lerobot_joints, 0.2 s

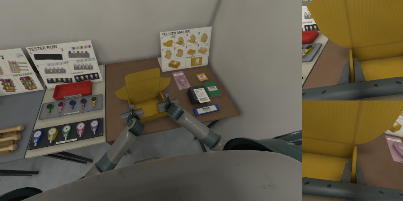R joints 0 25 -33 112 -9 -56 40, 566 -182 21, 77 7 -64, 10 -99 1, 9. L joints 3 8 -48 106 -39 -71 59, 544 41 39, 82 8 -56, 11 -99 1, 10. Torso joints 902. Base. Head -12 58. Camera 113 -12 764, 52 -11 -85, -21 -98 0
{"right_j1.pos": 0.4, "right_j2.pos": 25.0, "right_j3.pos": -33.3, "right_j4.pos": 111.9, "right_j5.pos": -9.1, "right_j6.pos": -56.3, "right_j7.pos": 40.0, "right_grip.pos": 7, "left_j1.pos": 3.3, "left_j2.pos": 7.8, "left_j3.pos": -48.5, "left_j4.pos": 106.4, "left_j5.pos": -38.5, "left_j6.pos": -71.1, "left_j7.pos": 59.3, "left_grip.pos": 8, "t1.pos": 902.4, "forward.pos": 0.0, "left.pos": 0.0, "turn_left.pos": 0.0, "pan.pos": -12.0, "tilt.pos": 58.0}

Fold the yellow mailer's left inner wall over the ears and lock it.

{"right_j1.pos": -2.9, "right_j2.pos": 22.4, "right_j3.pos": -31.4, "right_j4.pos": 108.0, "right_j5.pos": -17.2, "right_j6.pos": -48.3, "right_j7.pos": 44.1, "right_grip.pos": 3, "left_j1.pos": 3.2, "left_j2.pos": 7.6, "left_j3.pos": -48.4, "left_j4.pos": 102.8, "left_j5.pos": -38.7, "left_j6.pos": -68.9, "left_j7.pos": 61.0, "left_grip.pos": 7, "t1.pos": 900.1, "forward.pos": 0.0, "left.pos": 0.0, "turn_left.pos": 0.0, "pan.pos": -12.0, "tilt.pos": 58.0}
